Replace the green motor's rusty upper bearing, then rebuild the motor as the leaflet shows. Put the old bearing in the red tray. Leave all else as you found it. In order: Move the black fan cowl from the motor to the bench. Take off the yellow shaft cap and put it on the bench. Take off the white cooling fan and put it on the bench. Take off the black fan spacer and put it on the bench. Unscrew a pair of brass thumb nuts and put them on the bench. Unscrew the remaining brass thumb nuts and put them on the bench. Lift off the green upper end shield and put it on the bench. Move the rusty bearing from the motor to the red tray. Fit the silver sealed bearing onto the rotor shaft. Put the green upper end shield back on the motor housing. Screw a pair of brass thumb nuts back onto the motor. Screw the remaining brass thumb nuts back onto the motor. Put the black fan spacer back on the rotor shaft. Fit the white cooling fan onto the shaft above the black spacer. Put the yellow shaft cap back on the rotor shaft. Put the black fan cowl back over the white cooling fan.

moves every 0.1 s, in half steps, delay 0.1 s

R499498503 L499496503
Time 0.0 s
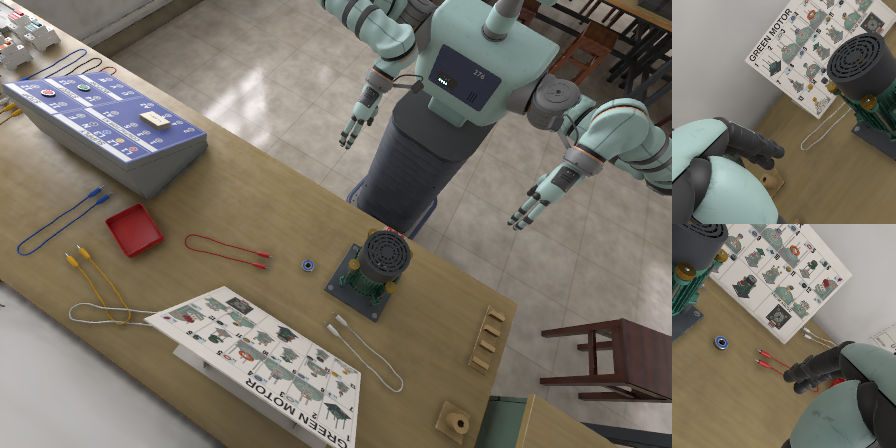C563 R534649387500600500439500421080t513490603i518589604m503590605e501603465 L616630332500600500561500579081t513510603i518411604m503410605e700614352

R500492504 L502490503
R502476503e508472505 L503478505498500501500e503476505
R503460505498500501500e515448510 L501462506e506454510
R504448507e516440511 L504448507e501446509
R501444506e515444510 L504442507e496450505
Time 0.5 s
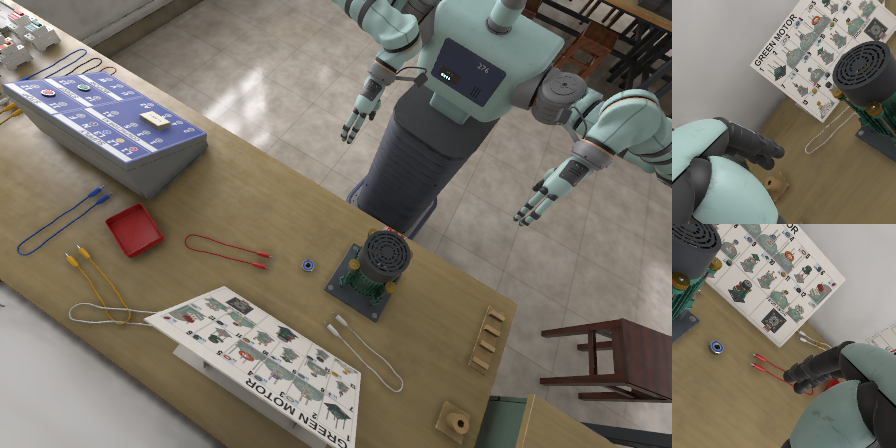C563 R534643387499600500439499421080t513490603i518589604m503590605e503597466 L616624332500600500561501579081t513510603i518411604m503410605e701608353

R499448503e514446508 L499448503e496452505
R497460499e512454504 L496458500e498458504
R497464499e509458504 L497462499e498462504
R498458501e510454505 L498458501e498460504
R502460503e510454505 L499460503e498458504
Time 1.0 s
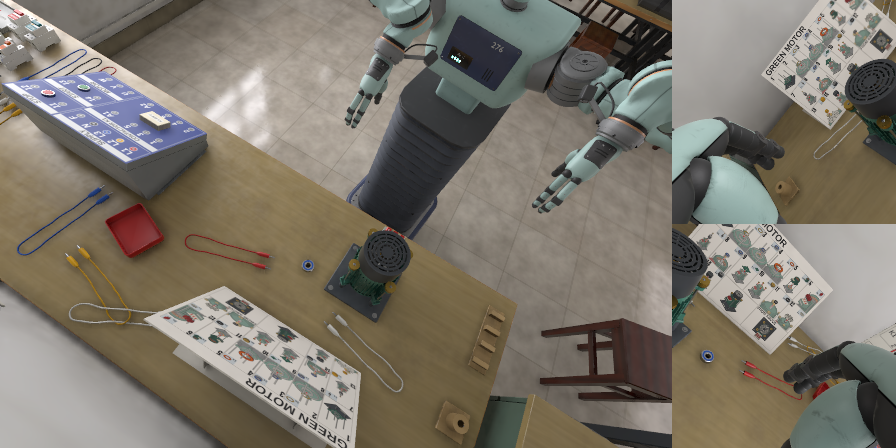C563 R534630387500600500439500421080t513490603i518589604m503590605e507582469 L617611332500600500561500579081t513510603i518411604m503410605e701595355

R502462503e509458504 L500462504e498460504
R499466503e508462502 L501466502e499464503
R498478501e506466499 L500478500500500500500e499466503
R497492499e503480498 L497492499e498480501
hold
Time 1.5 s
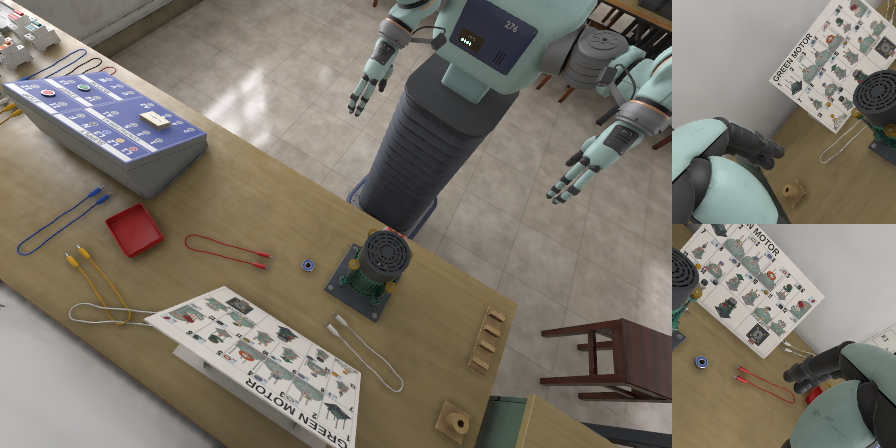C563 R534622387499600500439499421080t513490603i518589604m503590605e509570470 L616603332500600500561500579081t513510603i518411604m503410605e701584357

R499500503502500499500
L499494503500500500500
hold
B501500500
B507502502
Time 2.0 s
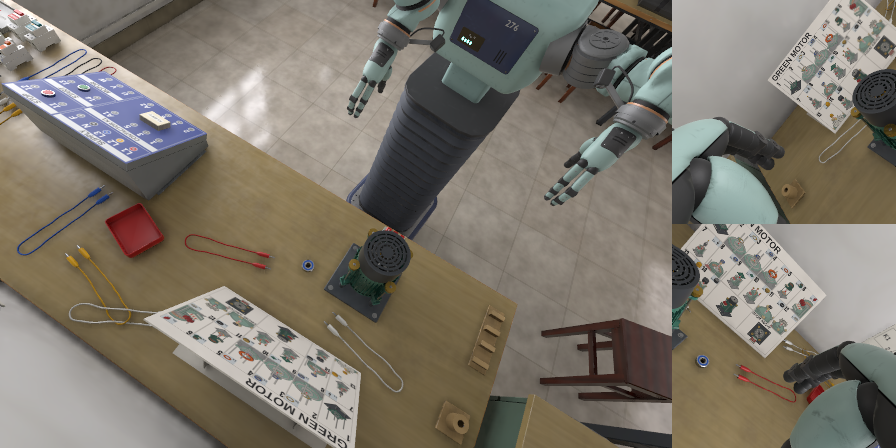C563 R534623387500600501439501421080t513490603i518589604m503590605e510569470 L616604332500600500561500579081t513510603i518411604m503410605e701583357

B517504505
B527507507
L495502489 B537509510
B546511513
B552513514
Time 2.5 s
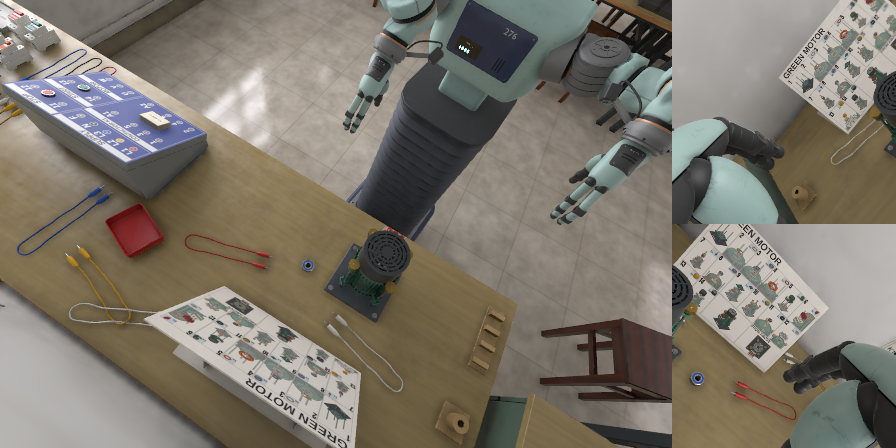C563 R531622372500600500441500419080t513490603i518589604m503590605e505570456 L614603319500600500559500581081t513510603i518411604m503410605e699583347

B556515515
B558515516
B557514516
B555514515
B550513513
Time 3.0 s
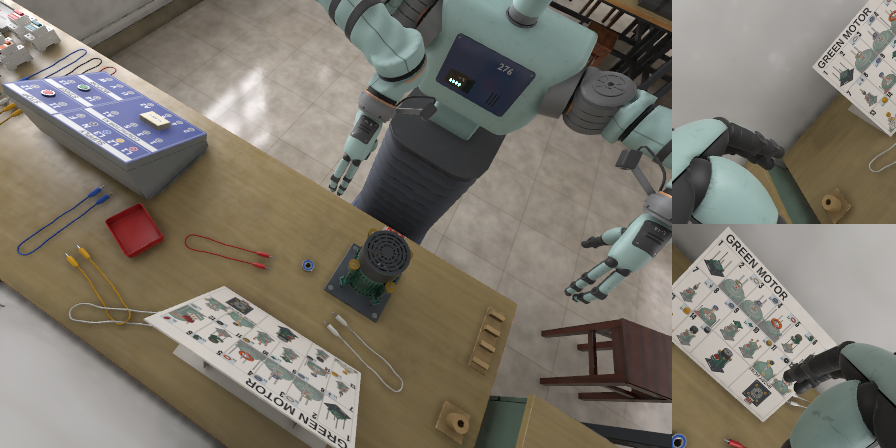C563 R524623335500600501446501416080t513490603i518589604m503590605e493569420 L611604287500600500554500584081t513510603i518411604m503410605e694583323

B542510511
B533508509
B524506507
B513503504
hold
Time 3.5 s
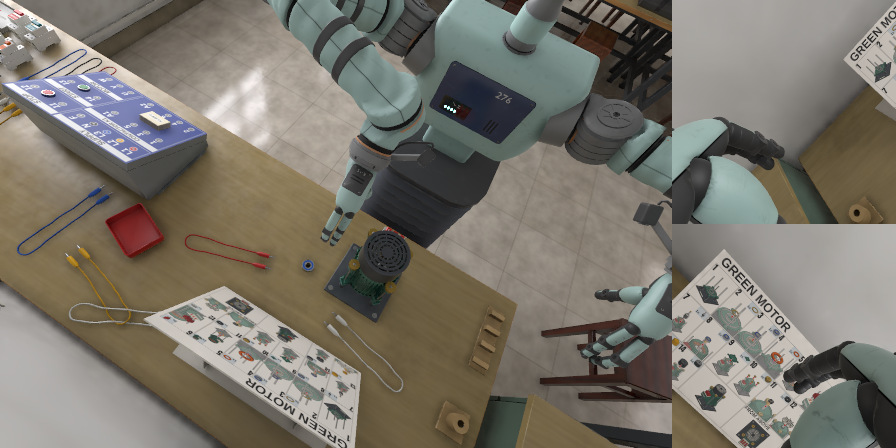C563 R521623313500600501449501414080t513490603i518589604m503590605e487569394 L609604268500600500551500586081t513510603i518411604m503410605e691583305

hold
hold
hold
hold
hold
